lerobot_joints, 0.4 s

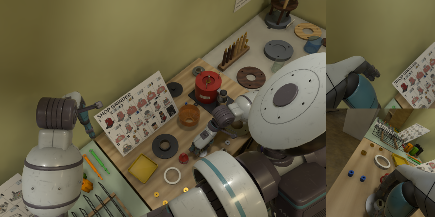R joints 67 41 -78 134 52 -61 -6, 365 54 32, 0 0 -100, -1 100 0, 32, tips 22 32 153, 34 84 154, 9 84 155. L joints 33 83 33 124 86 -95 30, 517 479 509, 0 0 -100, -100 0 0, 119, tips 21 14 152, 30 -130 154, 6 -130 154. Torso joints 448. Base. Camera -4 361 1208, 51 -18 -85, -45 -89 -9
{"right_j1.pos": 66.9, "right_j2.pos": 41.0, "right_j3.pos": -77.7, "right_j4.pos": 133.7, "right_j5.pos": 52.1, "right_j6.pos": -61.2, "right_j7.pos": -5.8, "right_grip.pos": 27, "right_thumb_x.pos": 21.5, "right_thumb_y.pos": 31.7, "right_thumb_z.pos": 153.4, "right_index_x.pos": 33.5, "right_index_y.pos": 84.2, "right_index_z.pos": 154.4, "right_middle_x.pos": 8.7, "right_middle_y.pos": 84.4, "right_middle_z.pos": 154.7, "left_j1.pos": 32.5, "left_j2.pos": 82.7, "left_j3.pos": 32.9, "left_j4.pos": 123.8, "left_j5.pos": 85.8, "left_j6.pos": -95.1, "left_j7.pos": 29.8, "left_grip.pos": 100, "left_thumb_x.pos": 21.4, "left_thumb_y.pos": 13.5, "left_thumb_z.pos": 151.9, "left_index_x.pos": 29.9, "left_index_y.pos": -129.6, "left_index_z.pos": 153.6, "left_middle_x.pos": 5.7, "left_middle_y.pos": -130.1, "left_middle_z.pos": 154.5, "t1.pos": 448.2, "forward.pos": 0.0, "left.pos": 0.0, "turn_left.pos": 0.0}

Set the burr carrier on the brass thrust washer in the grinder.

{"right_j1.pos": 66.7, "right_j2.pos": 41.0, "right_j3.pos": -77.7, "right_j4.pos": 133.5, "right_j5.pos": 52.0, "right_j6.pos": -61.1, "right_j7.pos": -5.9, "right_grip.pos": 23, "right_thumb_x.pos": 21.5, "right_thumb_y.pos": 35.7, "right_thumb_z.pos": 153.4, "right_index_x.pos": 33.5, "right_index_y.pos": 81.2, "right_index_z.pos": 154.4, "right_middle_x.pos": 8.7, "right_middle_y.pos": 80.4, "right_middle_z.pos": 154.7, "left_j1.pos": 32.5, "left_j2.pos": 82.7, "left_j3.pos": 32.8, "left_j4.pos": 123.8, "left_j5.pos": 85.8, "left_j6.pos": -95.0, "left_j7.pos": 29.9, "left_grip.pos": 100, "left_thumb_x.pos": 21.4, "left_thumb_y.pos": 13.5, "left_thumb_z.pos": 151.9, "left_index_x.pos": 29.9, "left_index_y.pos": -129.6, "left_index_z.pos": 153.6, "left_middle_x.pos": 5.7, "left_middle_y.pos": -130.1, "left_middle_z.pos": 154.5, "t1.pos": 448.2, "forward.pos": 0.1, "left.pos": 0.0, "turn_left.pos": 0.0}
